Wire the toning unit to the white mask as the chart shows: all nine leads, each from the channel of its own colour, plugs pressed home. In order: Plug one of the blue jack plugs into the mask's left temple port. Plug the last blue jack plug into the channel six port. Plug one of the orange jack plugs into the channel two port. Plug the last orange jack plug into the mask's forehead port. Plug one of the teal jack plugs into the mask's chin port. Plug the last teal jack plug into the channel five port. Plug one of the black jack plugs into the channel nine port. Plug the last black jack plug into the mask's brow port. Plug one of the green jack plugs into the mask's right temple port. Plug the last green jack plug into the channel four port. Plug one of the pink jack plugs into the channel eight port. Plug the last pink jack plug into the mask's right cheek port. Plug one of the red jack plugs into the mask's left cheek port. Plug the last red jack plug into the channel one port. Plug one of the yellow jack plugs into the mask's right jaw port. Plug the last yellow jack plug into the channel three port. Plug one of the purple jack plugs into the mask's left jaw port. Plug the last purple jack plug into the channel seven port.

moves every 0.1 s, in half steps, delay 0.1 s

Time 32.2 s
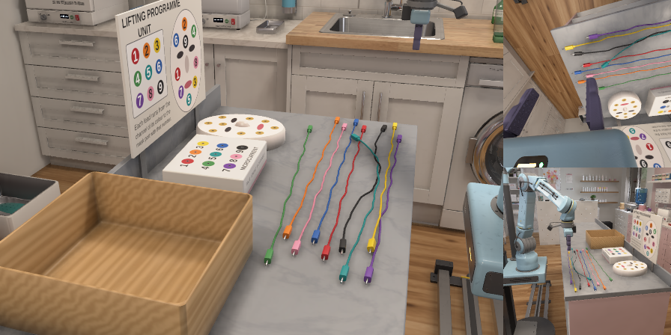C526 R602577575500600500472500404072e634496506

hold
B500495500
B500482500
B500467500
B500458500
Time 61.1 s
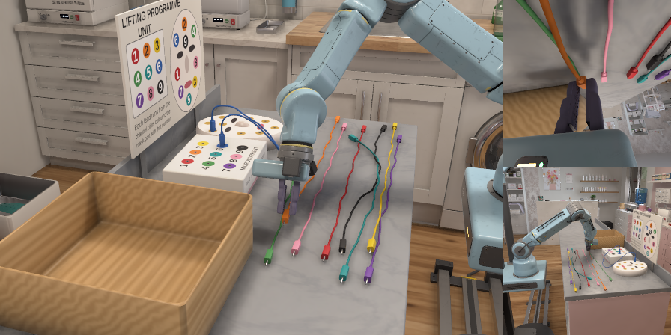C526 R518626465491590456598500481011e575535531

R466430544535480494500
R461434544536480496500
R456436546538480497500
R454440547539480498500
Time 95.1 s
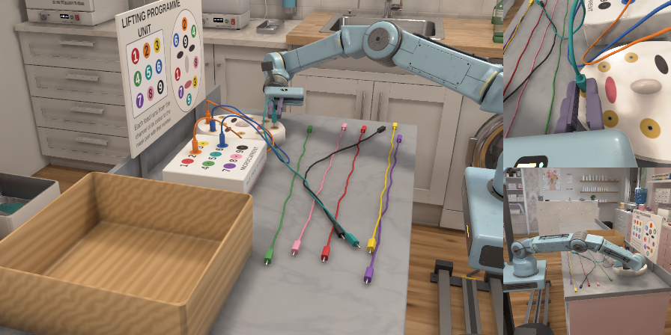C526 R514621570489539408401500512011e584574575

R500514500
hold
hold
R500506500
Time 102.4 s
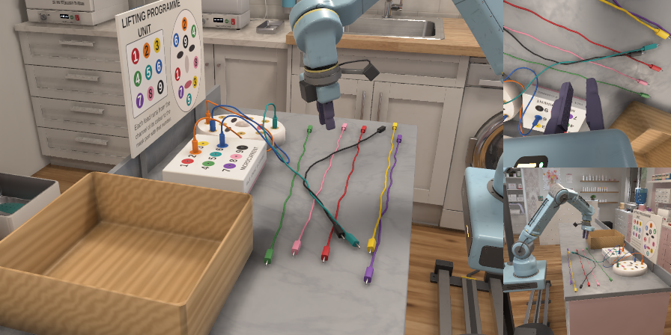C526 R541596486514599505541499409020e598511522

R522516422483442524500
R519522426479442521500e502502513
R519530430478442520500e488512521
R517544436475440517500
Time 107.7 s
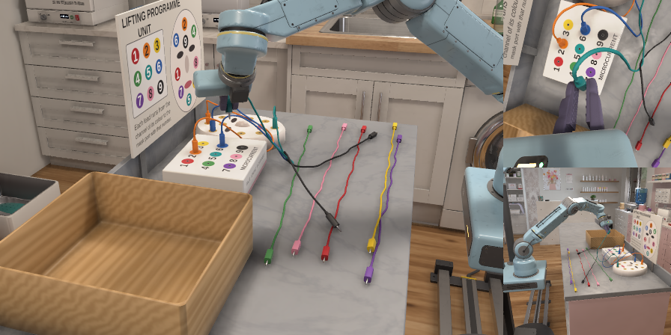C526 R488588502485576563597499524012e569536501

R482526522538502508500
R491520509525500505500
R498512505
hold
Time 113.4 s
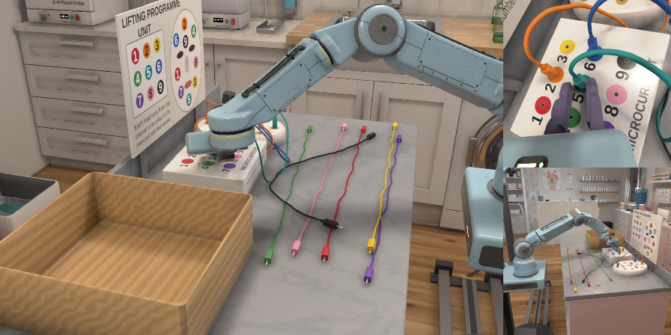C526 R483619516482558579597499523020e560551504

R514462464473488491500
R524444454458482487500
R547432441447476484500
R570430430445474478500e560424571
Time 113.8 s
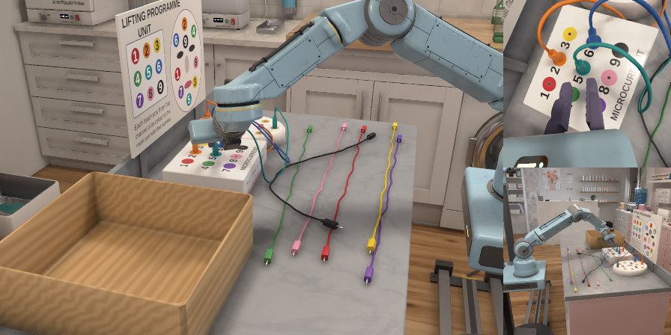C526 R487609508479576562594499533020e568538512

R588440425443474475500e561436573
R595458426446476473500e553454567
R603470424447476470500e545470565
R605482424448476468500e533488562
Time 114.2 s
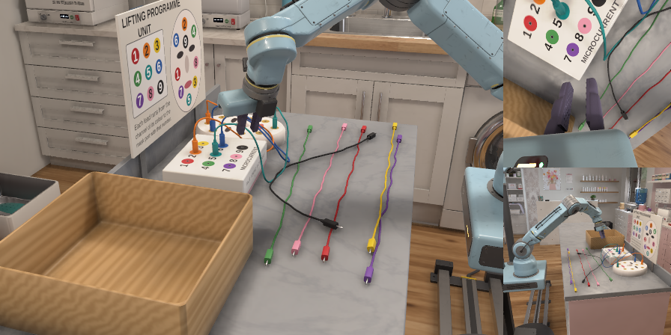C526 R506597491487596523586499552020e580527526

R605502424448474463500e515510562
R601524425450474462500e494534561
R587560437453476459500e469568560
R569588450456476457500e449598554
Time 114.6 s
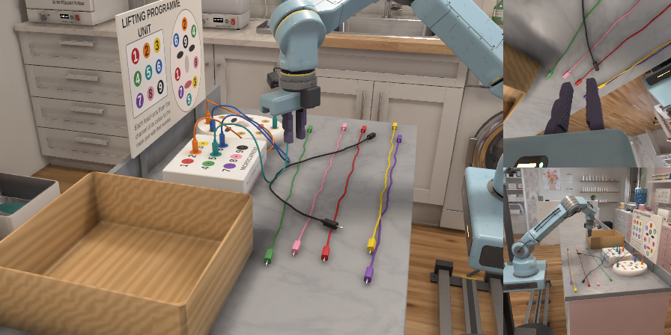C526 R528600475512598487574500567020e579534539

R546600466462478459500e439616544
R528596480466480463500
R514584488478486473500
R508568494488494486500
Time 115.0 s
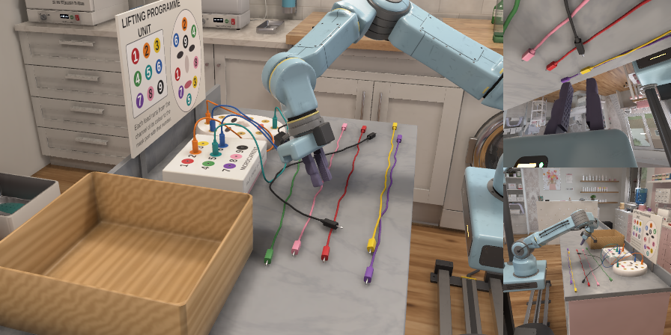C526 R537620469542584466562500578020e568556545

R504542498
R501526502
R500512500500500500500
hold
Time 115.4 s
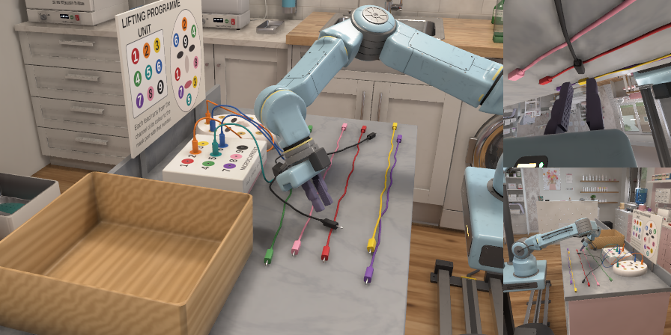C526 R538628468545582465561500579020e566561545

hold
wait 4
R500498500
hold
hold
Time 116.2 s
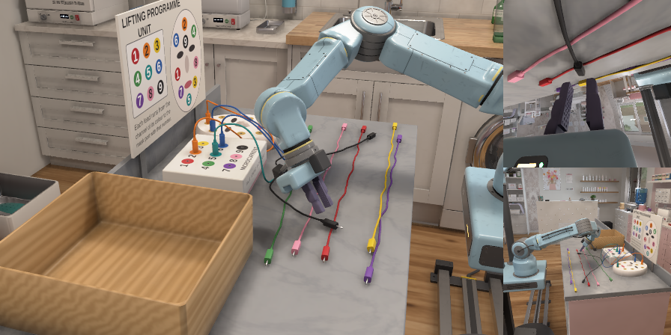C526 R538628468545582465561500579020e566561545

hold
R505510493496502497500
R513518485494502492500
R513522485493502490500
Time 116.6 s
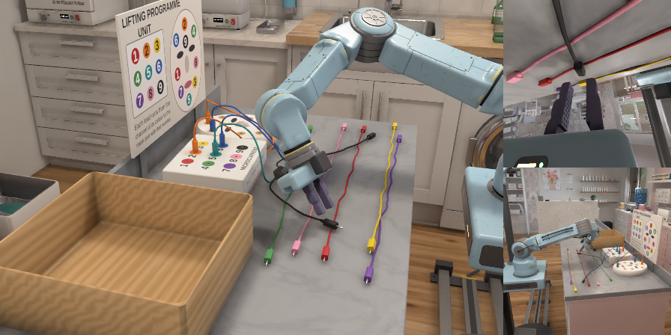C526 R539630467547580462562500578020e565563546

R512520488494504492500
R505520493
R501518497
R500514500
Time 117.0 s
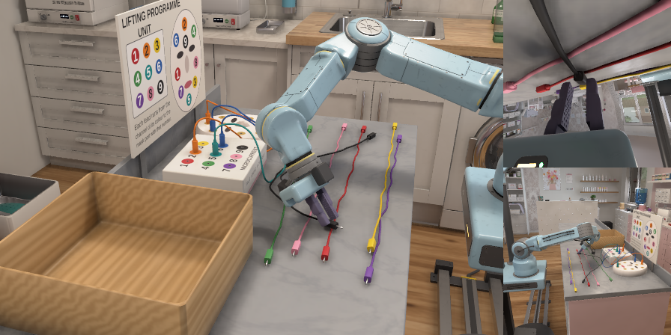C526 R541634465549577459563500577020e564568546

R501508502
R499504498
R498502496500500500480
hold
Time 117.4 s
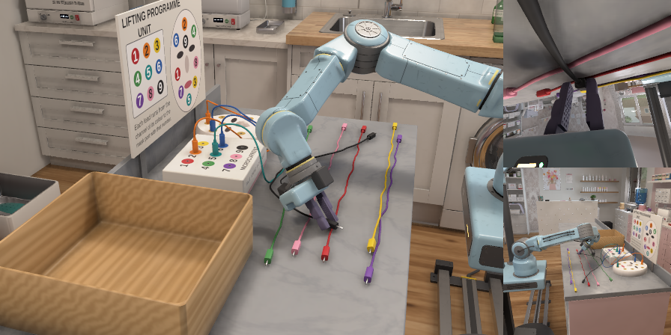C526 R541635465549577459563500577019e564569546

hold
hold
R500498500
R497492504
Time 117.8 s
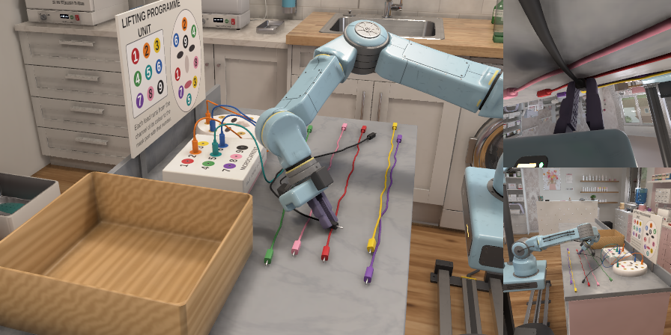C526 R541635465549577459563500577011e564568546

R494482505504502503500
R487468513510506511500e513466505
R481454520516510519500
R476440532520512523500
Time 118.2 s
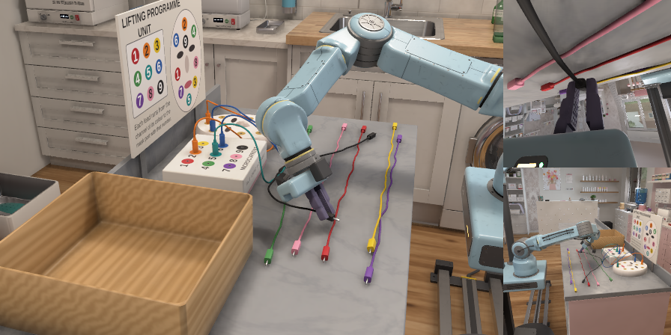C526 R538629468542583463567500575011e567561546

R469434537523512524500
R467430541527514527500
R466432544529514526500
R467436545529512526500
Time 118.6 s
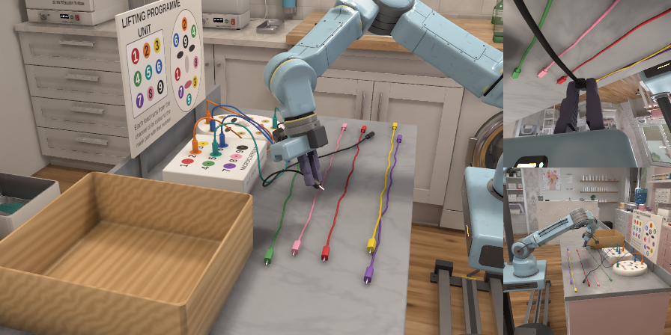C526 R531614476521595477574500567011e575542544

R461438548531512527500
R462438550533514526500e537438466
R460440551535514525500
R458446554535512525500
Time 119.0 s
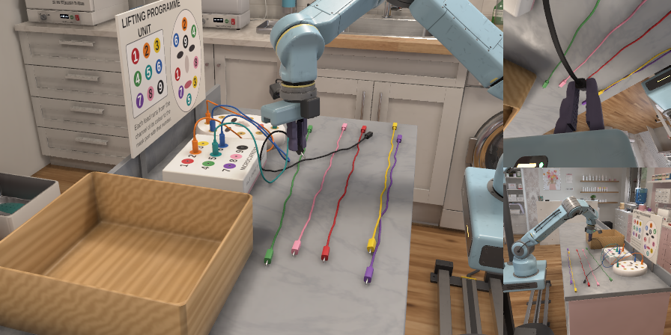C526 R523601487501600499580500560011e584528537

R456450555537510524500
R454458556537510524500
R451462560539512525500
R452470562541512524500
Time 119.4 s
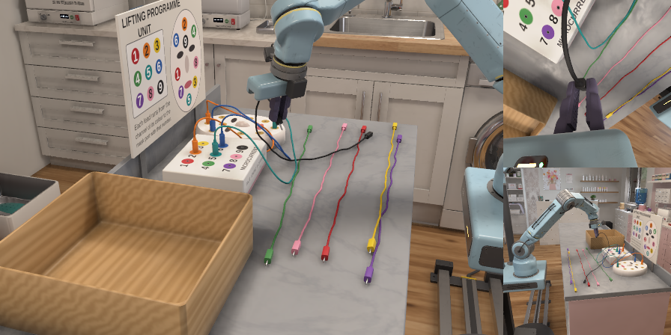C526 R513591500484595527585500552011e588520528

R451474562543512523500
R454484556543510523500e483504466
R460496549545510523500
R471514537544510521500
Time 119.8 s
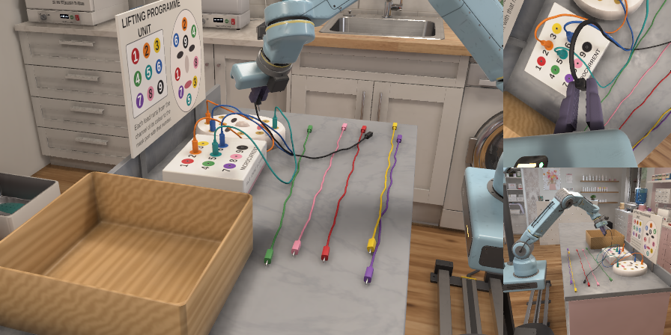C526 R503587512473578556590499545011e585520520

R484526521540508518500
R492524511533506513500
R498518505522504509500
R500510500
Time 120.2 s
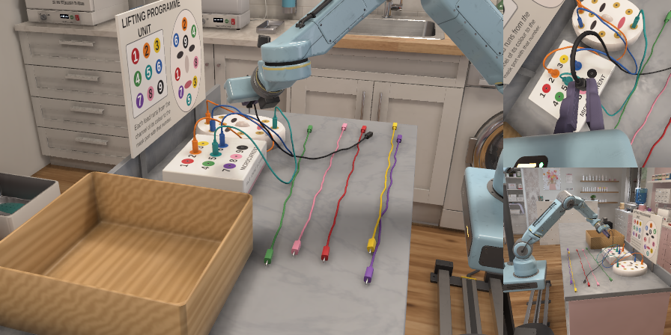C526 R501592516469559574592499540011e581523512

R500506500503500501500
hold
hold
hold
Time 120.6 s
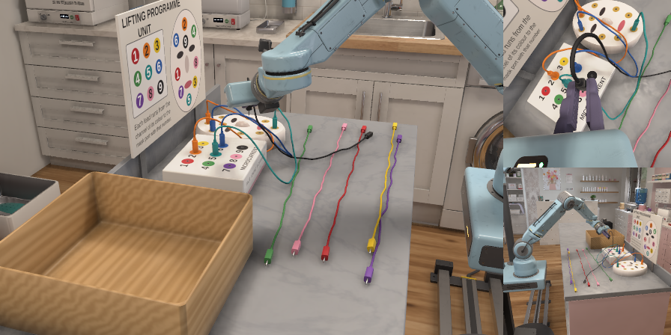C526 R501592516468558575592499540011e580523512

R493500521499500498500
R485502541497500499500
R481506552495500498500
R483512546495500498500
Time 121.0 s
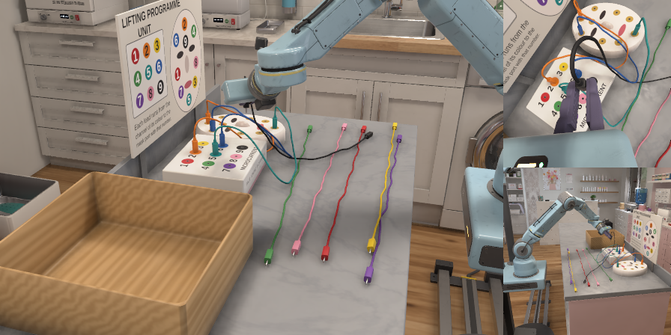C526 R498593523469560574592499540011e580524516

R489528532e488518526
R493546517e481524520
R496562506e477528512
R501570502e474532506
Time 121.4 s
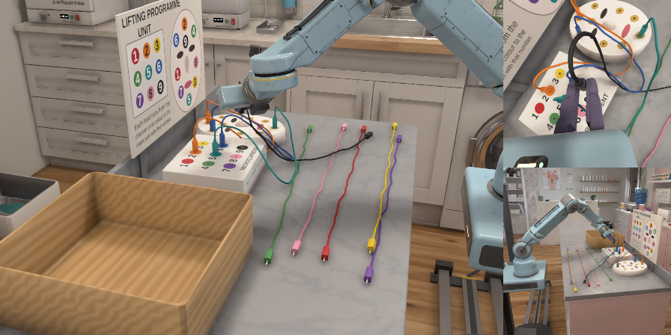C526 R496602528469561573592499539011e576529520

R502568499
R500558500
R500544500
R500528500
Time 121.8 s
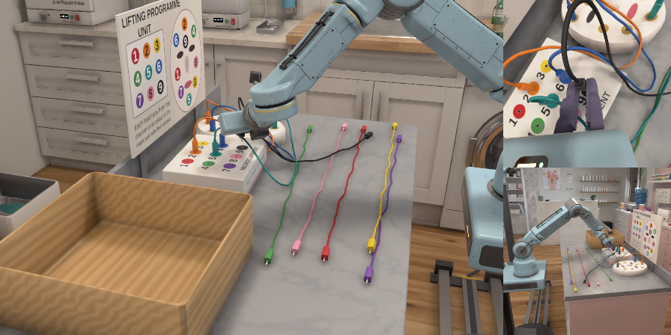C526 R496615528469561573592499539011e571535520

R502518499
R500512500
R500510500
R500510500
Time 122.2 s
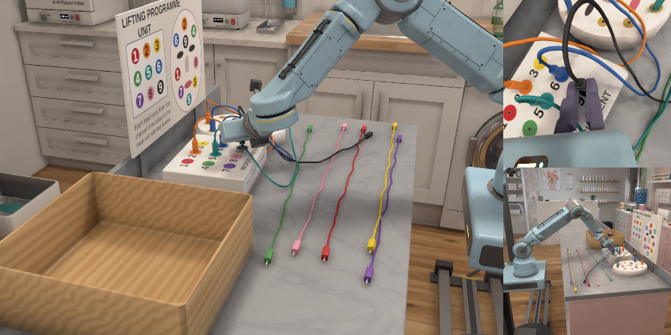C526 R496617528469561573592499539011e570537520

hold
hold
hold
hold
R500508500
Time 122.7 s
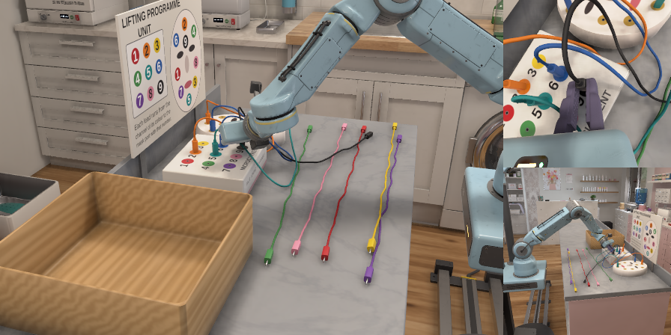C526 R496618528469561573592499539011e570537520

R500516500
R500518500
R500522500
R500528500
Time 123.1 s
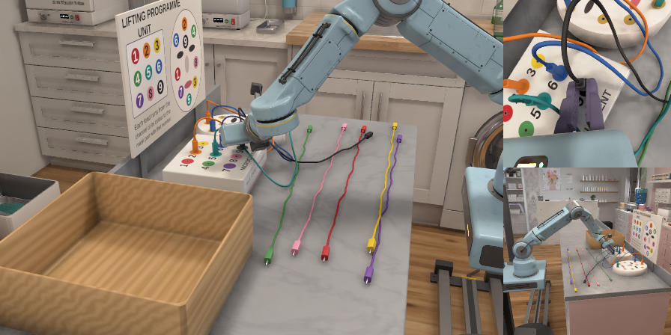C526 R497620528469560573592500539011e569538520

R500526500
R500528500
Re493516512
hold
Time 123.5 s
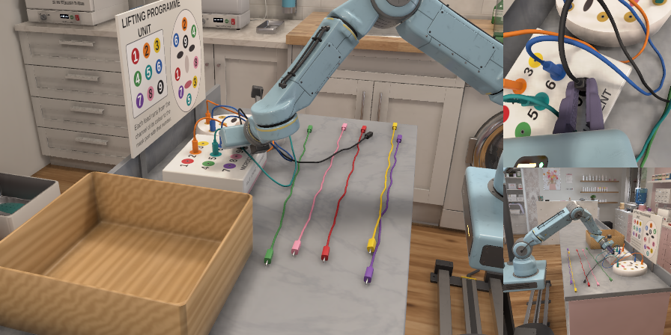C526 R497621528469559574592500539011e568539520

hold
R500508500
R502498499
R502496499
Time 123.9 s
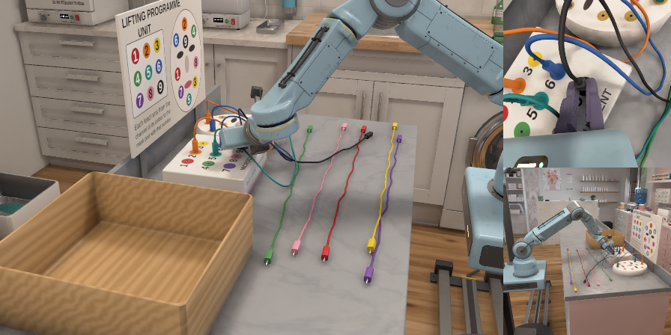C526 R497621528469560573592499539011e569539521

hold
hold
R501496497500500500510
R502498499500500500509
R502500499
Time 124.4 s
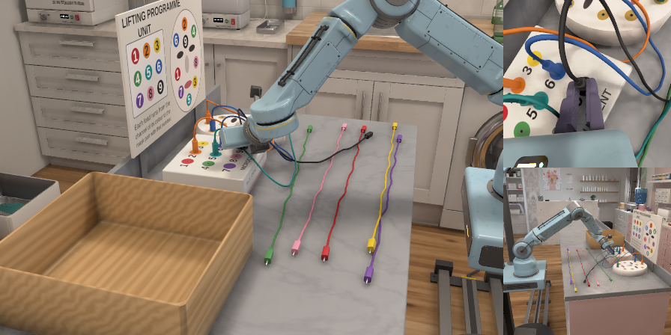C526 R497621527469561573592499540014e569538521

R503502501
R503500501
R504494496
R506490490
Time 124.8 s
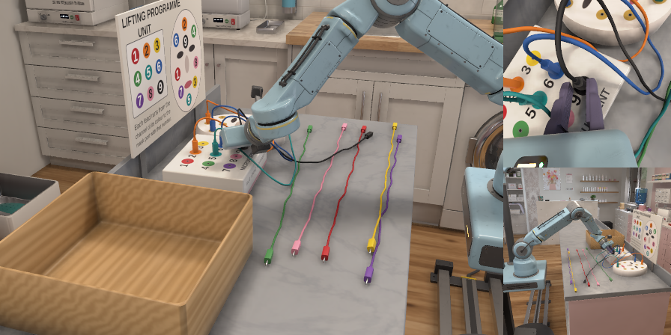C526 R497620527469561573592499540020e570538521

R506488486
R506488486497504499500
R511480481495516498500
R517470476489530496500
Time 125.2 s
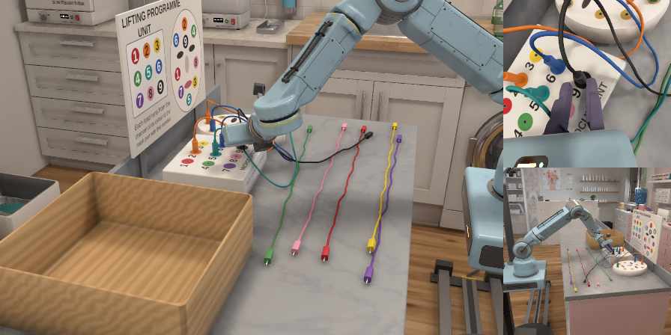C526 R499618525471562573593499537020e570536519

R527458478483546497500
R537452489479558497500e507492496
R545454505477562498500e511490513
R549460518476562501500e514486524
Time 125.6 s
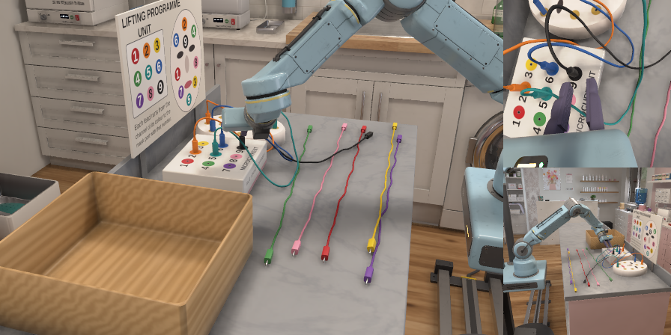C526 R505608521499572570600500502020e572534518

R553468530477562503500e520484535
R554474533479564506500e525484546
R554478536479564508500
R553480539480562510500
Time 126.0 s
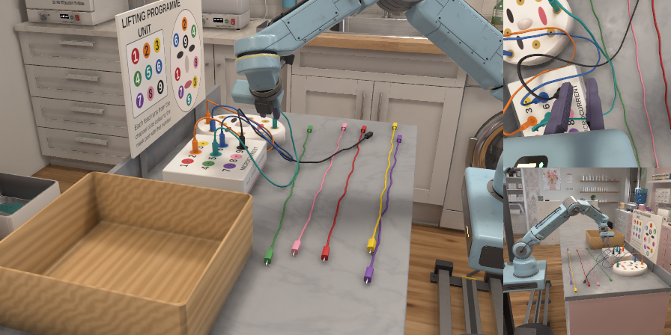C526 R517602527525583551590500457020e578530527

R554484540482564513500
R552486541483562515500
R552488541486562516500e560474562
R554488542487564520500e569472562
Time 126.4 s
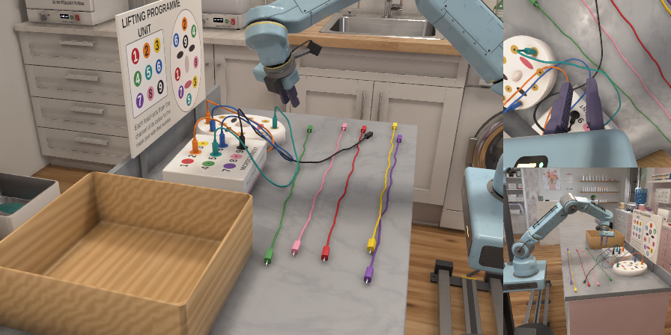C526 R528598535533591525561499420020e589524539

R553490543490562521500e573470553
R553492543493562521500e579468541
R552494541495562522500e579466530
R552494541497562521500
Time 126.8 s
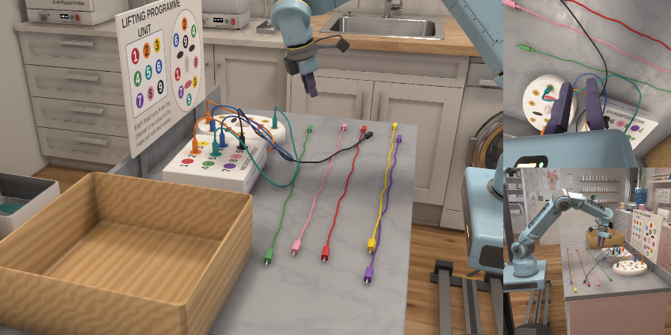C526 R539596545525597504518500402020e606517549

R553496543500562522500
R553500543504562522500
R550500542506562521500
R551502544508562521500
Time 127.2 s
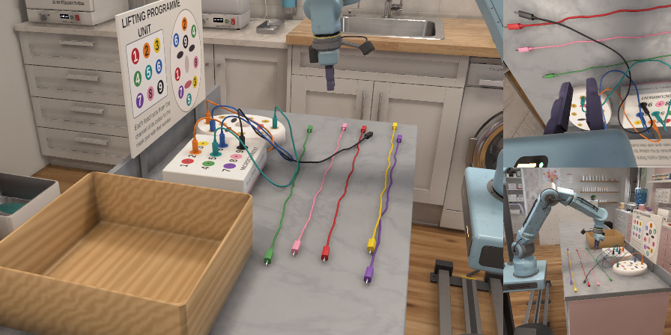C526 R551596554508600498471500404020e622509547

R551508544510562520500
R550512542513562518500
R550518542517562516500e534476465
R547524541517562516500
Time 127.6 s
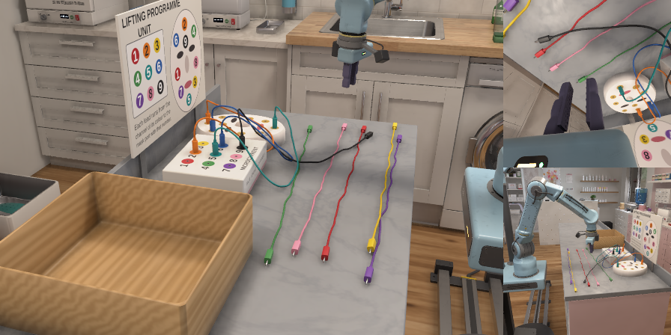C526 R562598563494600506430500428020e632502540

R544530539518560513500
R537536533518558509500
R529542528519554506500
R525544523518550505500
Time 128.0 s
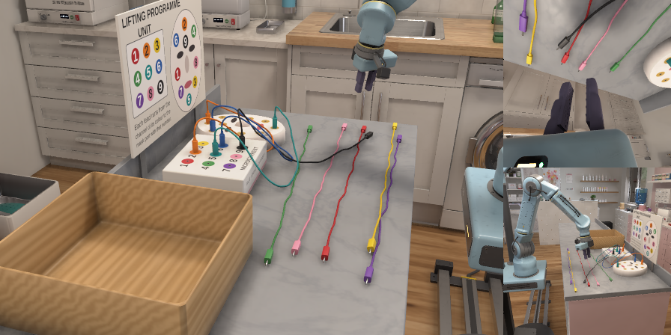C526 R571605571492597522406500465020e630501535

R520544519518548505500
R514544515519548502500
R511548513518548500500
R508548512519550497500
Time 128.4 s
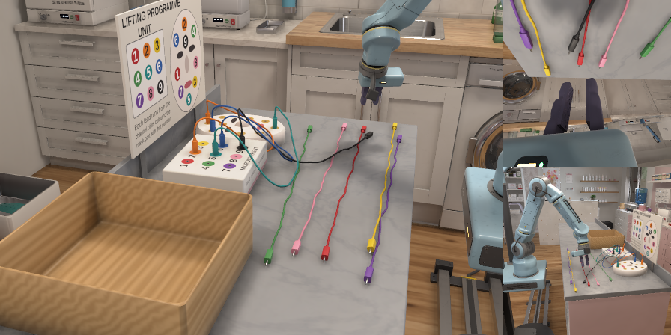C526 R575615575500593537400500501020e619504534

R507550510521558497500e427536514
R504546507521562494500
R503538505521560492500
R501528502516548492500
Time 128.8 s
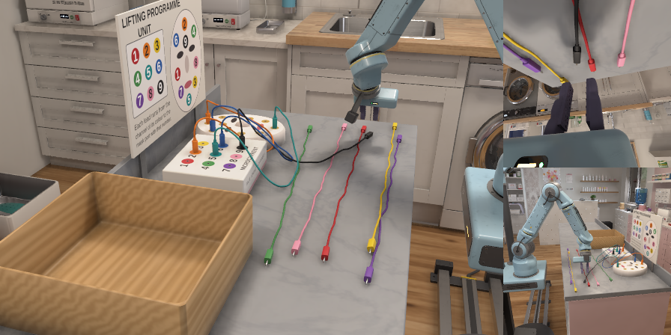C526 R576625577522586546409501542020e603513537

R501518502511534495500
R501508502505518497500
R500504500502506499500
hold
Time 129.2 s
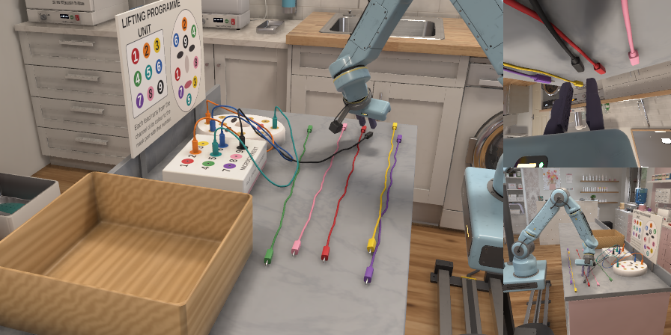C526 R576629577535582545421500561020e597516538

hold
R504508500
R507516501500498500500
R506522504500496500500
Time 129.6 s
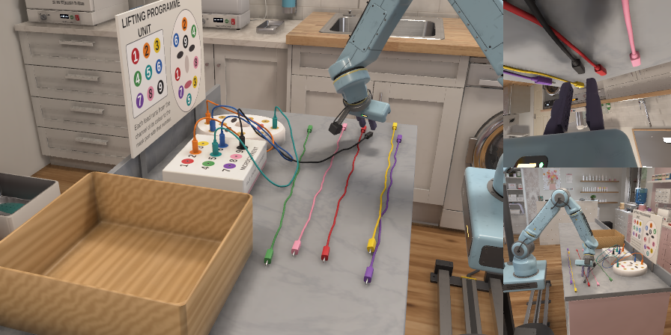C526 R577630577535582546420500561020e597517538

R504520503500496500500
R503520501
R503518501500498500500
R501514502
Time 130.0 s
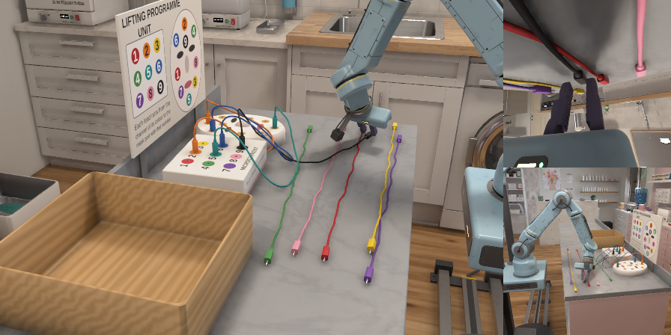C526 R578635578534582546419500559020e594520539

R500508500
R501504497
R501502497500500500480
hold
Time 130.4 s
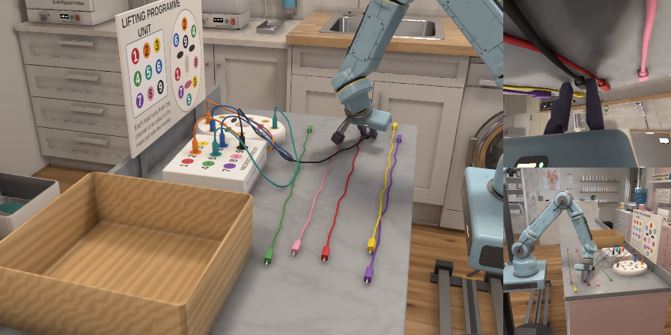C526 R578636578534582547419500559017e594520539

hold
hold
R501500497
R496490496498500501500
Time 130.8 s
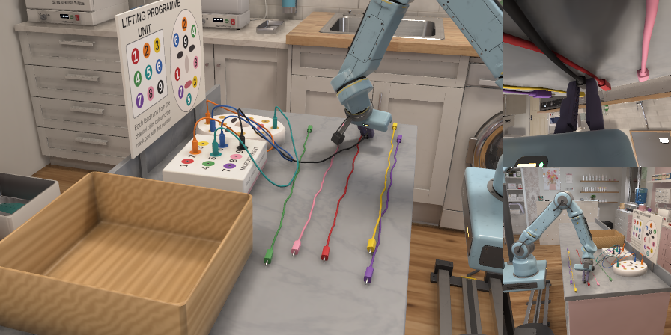C526 R578636578534582547419500559011e594520539

R490478494495502503500
R475458495487506509500
R458442496478508515500
R438430502475510521500e556474519
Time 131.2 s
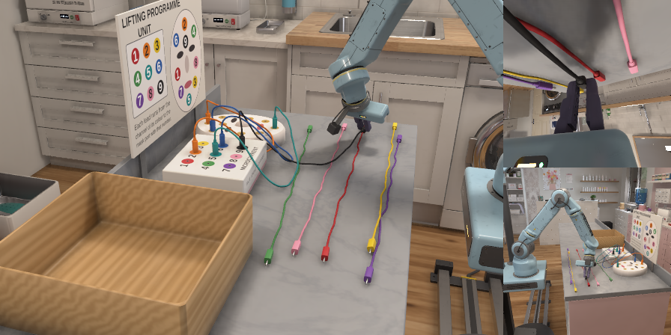C526 R572627576530588538421500562011e601515539

R422424505472512525500e550482524
R414422507469512527500e537492529
R406424509467510528500e525502532
R403432512468510529500e511514537
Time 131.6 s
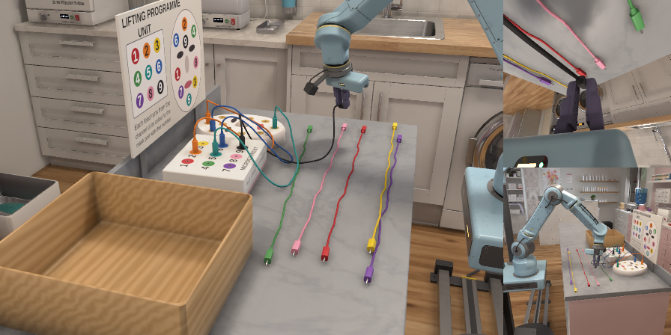C526 R554611578514598515427500568011e609513545

R399438512469510531500e503524541
R395444514469510533500e494532546
R394450515469510536500e486540549
R390458517469510536500e479550553
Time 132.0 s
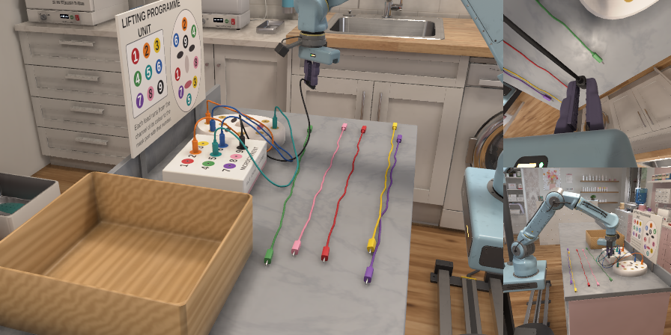C526 R532598580491599492432500574011e608520554

R387466516469510537500e471560554
R387478516469510537500
R387486516469510540500
R397494513469510542500
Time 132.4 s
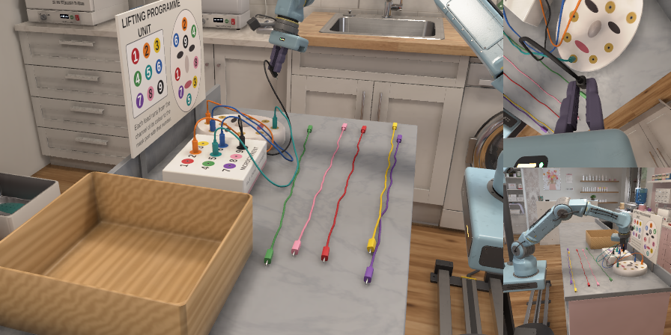C526 R508592583464589471438500579011e600534565

R410500511470510544500
R433512509470508544500
R453526503471508541500
R476526501479506530500
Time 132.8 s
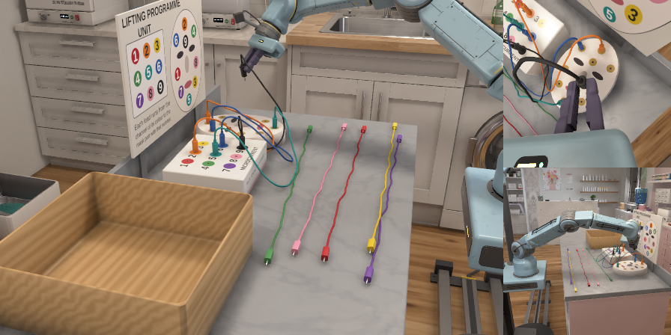C526 R493595585438566458443500582011e599547575

R488520499487506520500
R496510497494502510500e515520522
R499504498497500504500
R501502502
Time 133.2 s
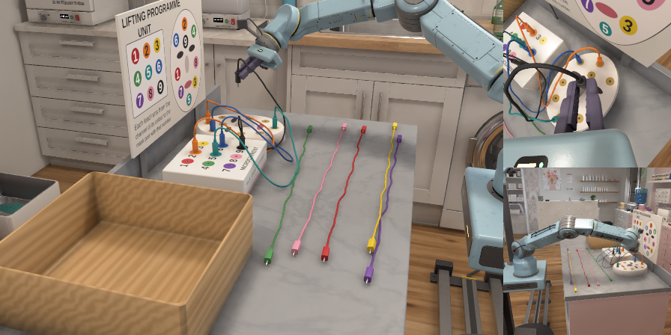C526 R491597584431557455445499584011e602552580

hold
hold
hold
hold
R481500489
